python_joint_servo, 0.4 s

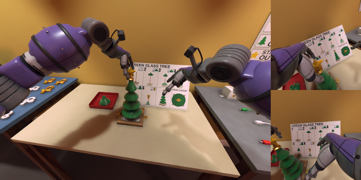R joints 112 45 -61 109 -123 70 -91, 615 -73 258, 16 60 -79, 96 -26 0, 71, tips 15 -12 123, 15 104 124, 6 43 74, -10 41 66. L joints 126 37 -67 83 75 -72 43, 661 100 291, 1 -31 -95, -99 14 -5, 43, tips 15 -7 125, 15 -86 125, 7 -43 74, -10 -40 66. Torso joints 291. Base. Head 8 32. Camera 210 12 475, 84 12 -52, 14 -99 0
right.servo_j([1.956, 0.784, -1.069, 1.905, -2.143, 1.216, -1.580])
right.gripper.move(0.071)
right.move_thumb(0.015, -0.012, 0.123)
right.move_index(0.015, 0.104, 0.124)
right.move_middle(0.006, 0.043, 0.074)
right.move_ring(-0.010, 0.041, 0.066)
left.servo_j([2.191, 0.644, -1.161, 1.454, 1.317, -1.257, 0.746])
left.gripper.move(0.043)
left.move_thumb(0.015, -0.007, 0.125)
left.move_index(0.015, -0.086, 0.125)
left.move_middle(0.007, -0.043, 0.074)
left.move_ring(-0.010, -0.040, 0.066)
torso.move(0.291)
base.move(0.000, 0.000, 0.000)
head.move(0.138, 0.550)

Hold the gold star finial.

right.move_thumb(0.015, -0.012, 0.124)
right.move_index(0.015, 0.106, 0.124)
left.servo_j([2.305, 0.554, -1.247, 1.454, 1.207, -1.452, 0.851])
head.move(0.137, 0.550)
